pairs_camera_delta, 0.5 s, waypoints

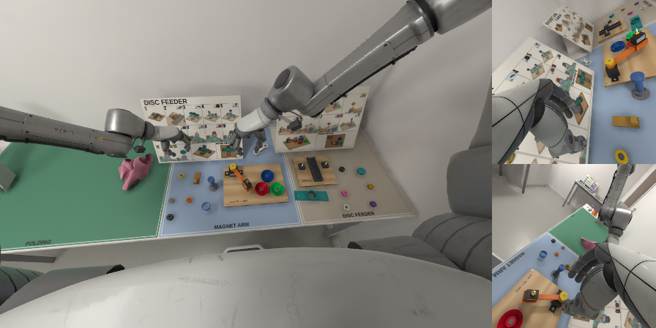R 9 -50 558, 0 55 84, -99 12 -7, 40, tips 14 23 134, 26 78 136, 7 79 135, -11 44 71. L -282 -56 702, 0 54 84, -81 49 -31, 41, tips 14 -22 134, 25 -79 136, 7 -80 135, -11 -43 71. Base. Head -5 57. Camera 693, 0 -54 -84

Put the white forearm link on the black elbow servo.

R: position x=+37 y=-101 z=+63 rotation rx=+0.0 ry=+11.7 rz=+18.1 grip=+1 thumb thumb_x=+0 thumb_y=+0 thumb_z=+0 index index_x=+0 index_y=+0 index_z=+0 middle middle_x=+0 middle_y=+1 middle_z=-1 ring ring_x=+0 ring_y=+0 ring_z=-1 | L: position x=+0 y=-1 z=+1 grip=-1 thumb thumb_x=+0 thumb_y=+0 thumb_z=+0 index index_x=+0 index_y=+0 index_z=+0 ring ring_x=+0 ring_y=+0 ring_z=+0 | base forward=+0 left=+0 turn_left=+0.0
